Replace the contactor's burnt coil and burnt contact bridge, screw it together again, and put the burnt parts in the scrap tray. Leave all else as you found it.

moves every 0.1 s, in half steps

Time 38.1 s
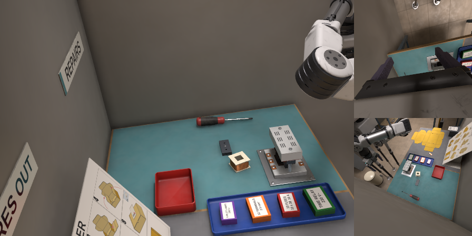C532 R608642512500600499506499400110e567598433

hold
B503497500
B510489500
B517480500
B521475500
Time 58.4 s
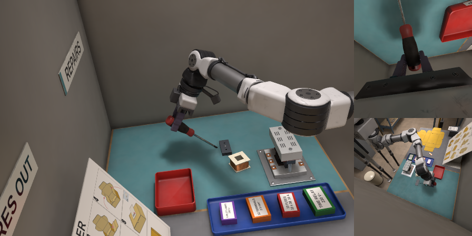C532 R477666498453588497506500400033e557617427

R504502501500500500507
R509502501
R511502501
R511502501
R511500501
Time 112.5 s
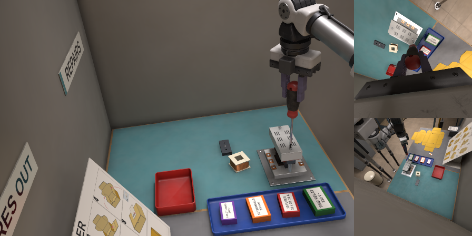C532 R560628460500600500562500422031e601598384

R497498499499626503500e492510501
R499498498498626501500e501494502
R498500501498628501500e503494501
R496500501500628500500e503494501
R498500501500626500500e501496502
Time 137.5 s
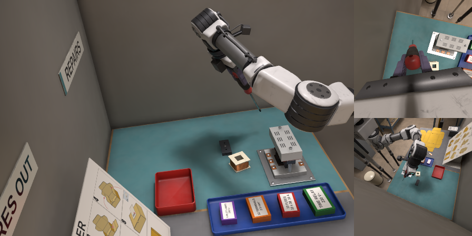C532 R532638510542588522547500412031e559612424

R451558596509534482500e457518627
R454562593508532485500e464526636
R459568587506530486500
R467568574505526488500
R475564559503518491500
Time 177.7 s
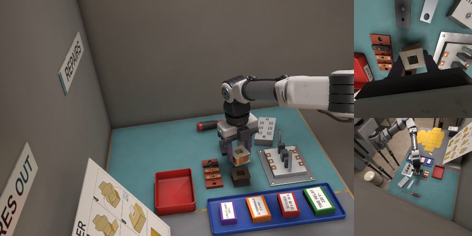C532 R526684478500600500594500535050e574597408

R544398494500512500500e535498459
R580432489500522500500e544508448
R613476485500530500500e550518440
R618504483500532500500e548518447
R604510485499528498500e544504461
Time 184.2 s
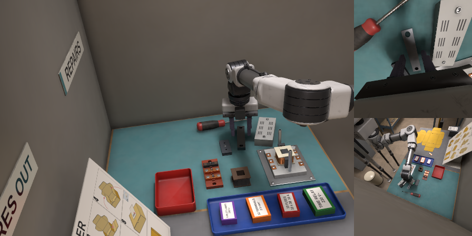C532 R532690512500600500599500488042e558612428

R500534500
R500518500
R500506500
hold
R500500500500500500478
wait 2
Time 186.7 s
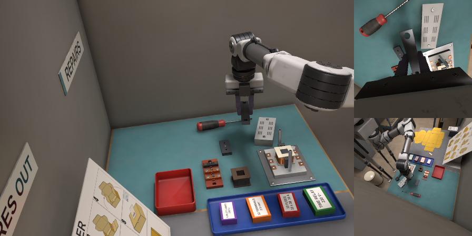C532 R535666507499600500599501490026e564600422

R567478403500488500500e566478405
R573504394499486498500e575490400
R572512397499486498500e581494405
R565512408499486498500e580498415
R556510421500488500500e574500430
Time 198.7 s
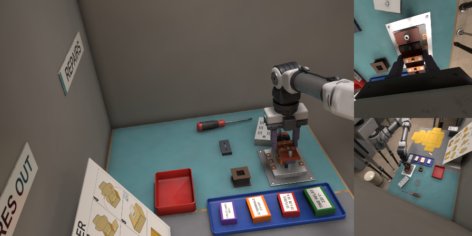C532 R559677473500600500600500506049e590600391

hold
hold
hold
hold
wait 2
R500480500
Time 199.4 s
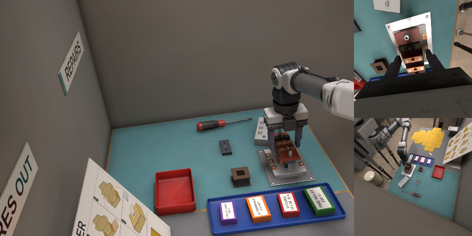C532 R559678473500600500600500506064e590601391

R500458500500500500496e514478498
R502442499e518472498
R501442504e513474502
R500460519e495480512
R497482535
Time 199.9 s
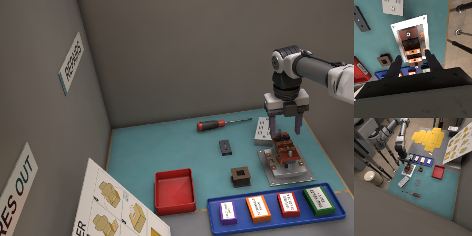C532 R559666475500600500600500506060e592595391

R497502537
R499512530
R499510517
hold
hold
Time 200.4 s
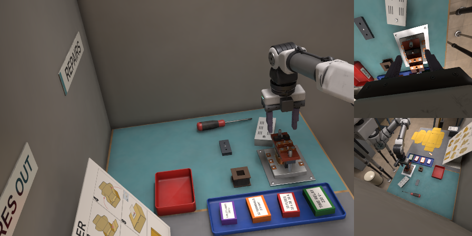C532 R558667481500600500600500506060e586594396

hold
R499518498
R497536499
R498542501
R500532500
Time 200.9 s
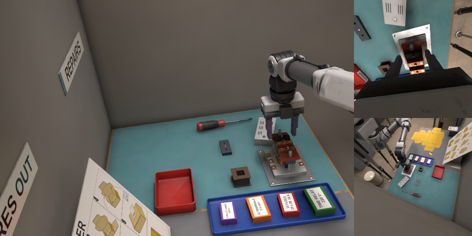C532 R558673481500600500600500506060e585597396

R502518499
hold
hold
R500500500500500500480
hold
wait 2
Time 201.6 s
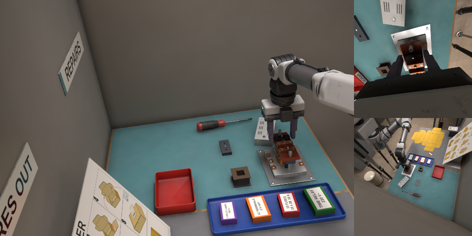C532 R558675481500600500600500506046e584598396

hold
hold
R500500500500500500494
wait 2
R500474500
R496448499e516476497
R477434487e519482494
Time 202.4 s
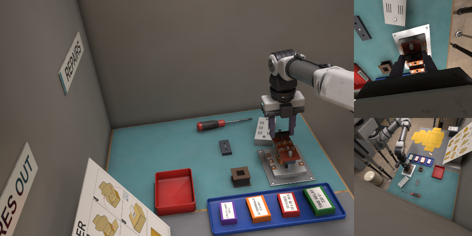C532 R558670481500600500600500506046e586596396

R453438471e509518482
R421460452e501538479
R401486440e497534484
R388502433e494524494
R388504433e489522499
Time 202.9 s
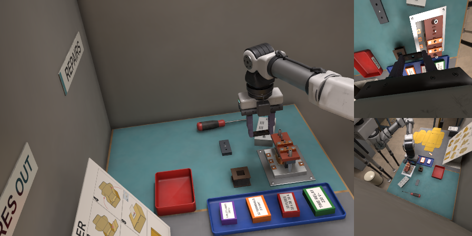C532 R538661469501600500600499506046e586602392

R387504431e485520505
R388506433e478520511
R391516435e473524515
R398534438e470530516
R422570454e472544511
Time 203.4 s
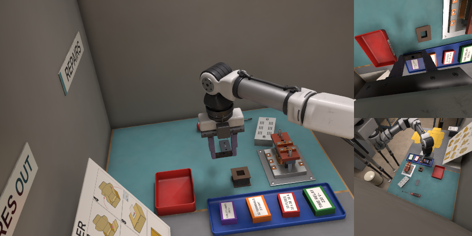C532 R513664453501600500600499506046e580608395

R451600472e478552505
R477608488e487550500
R491596499
R498572501
R500550500
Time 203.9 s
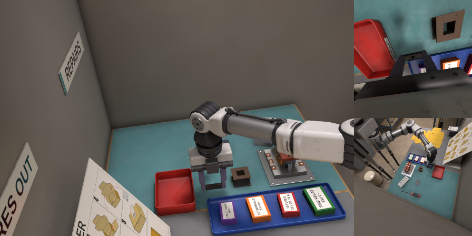C532 R504688448500600500600500506046e577620396

R502526499
hold
hold
hold
R500502500
R500506500
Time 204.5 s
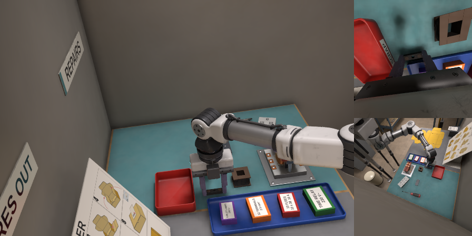C532 R504691448500600500600500506046e577622396

R500510500
R500510500
R500510500
R500510500
R500510500
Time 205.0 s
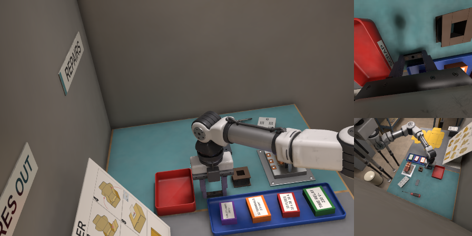C532 R504694448500600500600500506046e576624396

R500510500
R500500500
hold
hold
hold
hold
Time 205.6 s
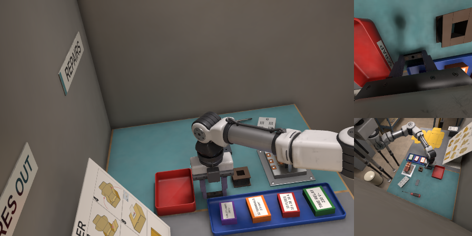C532 R504694448500600500600500506046e576624396

hold
R500500500500500500514
hold
hold
hold
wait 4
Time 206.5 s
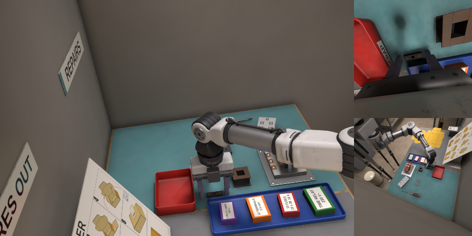C532 R504694448500600500600500506060e576624396

R500476500
R500448500
R501416497500502500500
R503404489500504500500e515450495
R510416453500514500500e531456479
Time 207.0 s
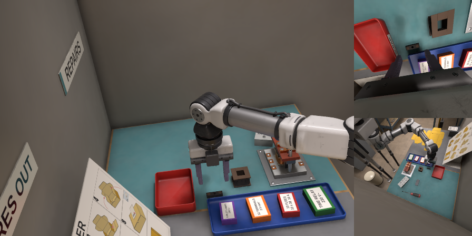C532 R504677446500600500600500504060e578617395

R519444416500524500500e550474461
R527478390500532500500e565494447
R529500383500534500500e564506450
R531510381500534500500e564516452
R528512379500534500500e560512459
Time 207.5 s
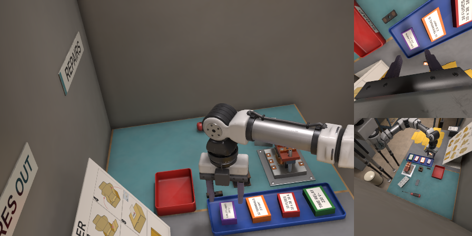C532 R511674418500600501597501475060e593616384

R529514381500536500500
R529518388500534500500
R522532413498526501500
R514548441497516499500
R506550473499508498500e506522494
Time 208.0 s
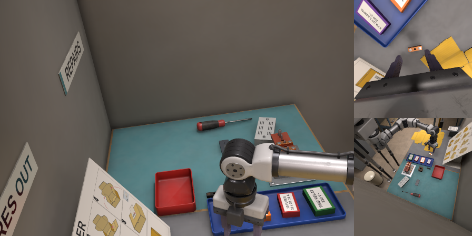C532 R517682396500600500589500454060e605621376

R501542491e501516497
R500524500e502504499
R500510500498500501500e500502500
hold
hold
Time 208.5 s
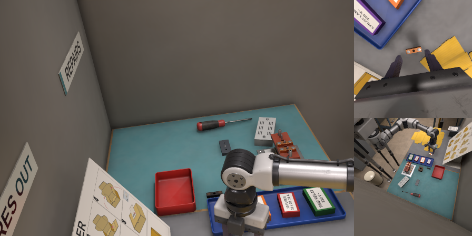C532 R517686395500600500589500454060e605623376

R503520501
R504540501500502500500
R504544499
R500534500
R500520500
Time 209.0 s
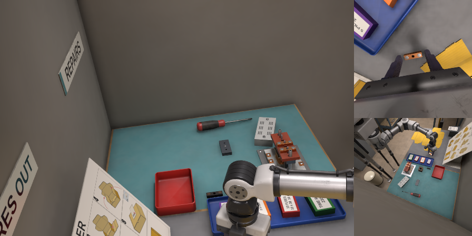C532 R517694395500600500588500453060e605628376

hold
hold
R500500500500500500480
hold
hold
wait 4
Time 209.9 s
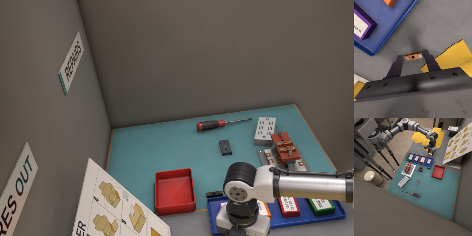C532 R517694395500600500588500453047e605628376

hold
hold
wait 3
R500468500e503476501
R500432500
R501394502
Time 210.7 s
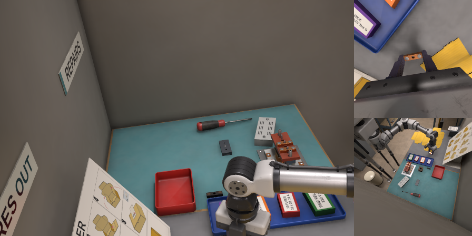C532 R517688395500600500588500453046e606624376

R505378509500498500500e506438504
R519388538500492500500e509440503
R534410571502488499500e514446504
R547454600502482499500e513466502
R556484614501480497500e509474503
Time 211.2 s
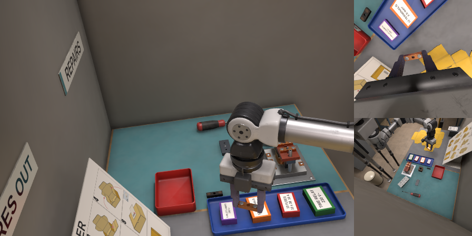C532 R523664408499600500592501460046e608611377

R559502624499478498500
R559508624502478499500
R557508624502478499500e483482512
R559510624502478499500e476478516
R560510626502478499500e466476524
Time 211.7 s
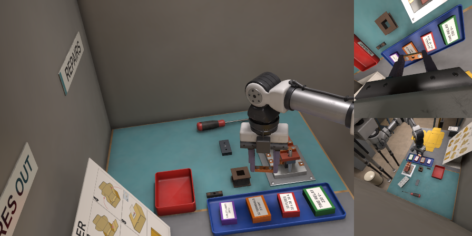C532 R538665439500600500598500479046e606606379

R560508626502478499500
R559508624502478499500
R558508622502478499500
R551506612502480499500e440472549
R543504595502482499500e445472551
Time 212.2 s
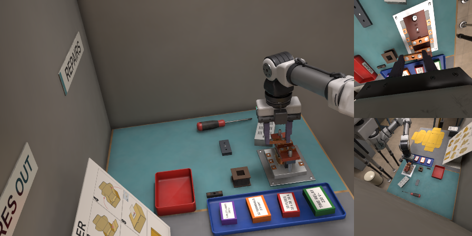C532 R552667467500600500600500496046e592600389

R534504571500486500500e459478541
R524504549500492500500e470488531
R512502525502496499500
hold
hold
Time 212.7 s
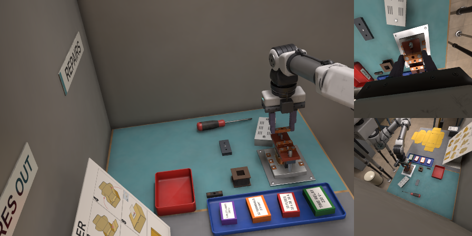C532 R558668481500600500600500505046e586596396

hold
hold
R500504500
R498508501
R498512501
R498512501
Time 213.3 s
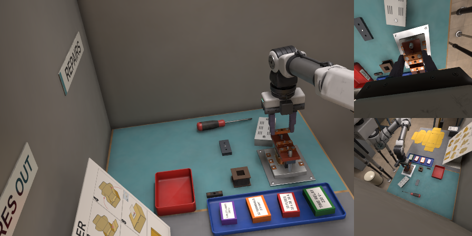C532 R558669481500600501600500505046e585597396

R500510500
R502510499
R502510499
R500512500
R498512501
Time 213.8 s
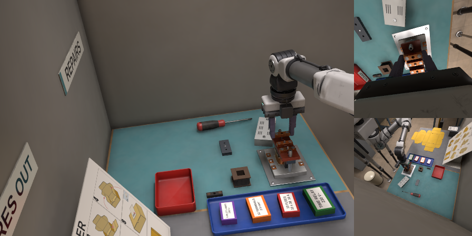C532 R558672481500600501600500505046e585598395

R500510500
R500510500
R500510500
hold
R500502500
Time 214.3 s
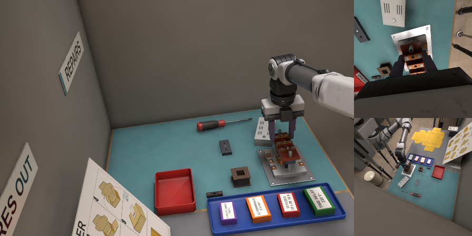C532 R558675481500600501600500505046e584600396

hold
hold
R500500500500498500514
hold
hold
hold
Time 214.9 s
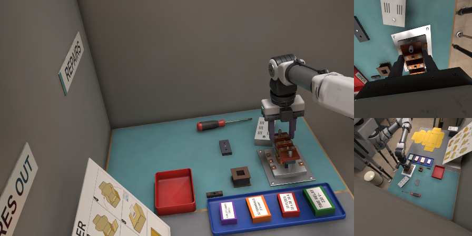C532 R558675481500600501600500506055e584600396

hold
hold
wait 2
R500472500500502500514
R499448509500504500500
R491456549500516500500e470478543
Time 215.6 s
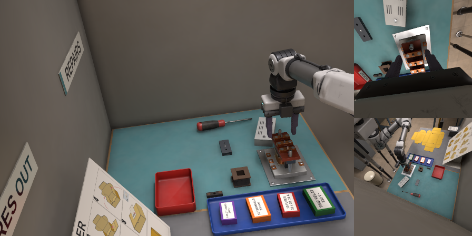C532 R558670481500600501600500505060e585598396

R483486596498528501500e428490582
R477512625497538499500e405506609
R478524627500538500500e411518615
R483540604500532500500
R488556573500524500500
